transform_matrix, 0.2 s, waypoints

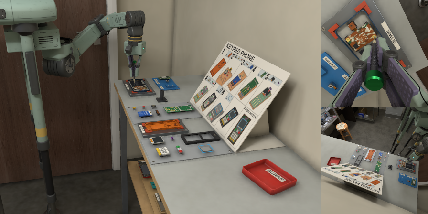R 543 -115 935, -1 0 -100, -72 69 1, 6. Base. Camera 32 -1436 1420, 40 81 -42, 90 -43 3
matrix: -0.692 -0.722 -0.007 0.543 -0.722 0.692 0.001 -0.115 0.004 0.006 -1.000 0.935; gripper: 0.006
base: 0.000 0.000 0.000

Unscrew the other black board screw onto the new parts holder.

matrix: -0.961 -0.277 -0.005 0.545 -0.277 0.961 0.004 -0.118 0.003 0.005 -1.000 0.935; gripper: 0.000
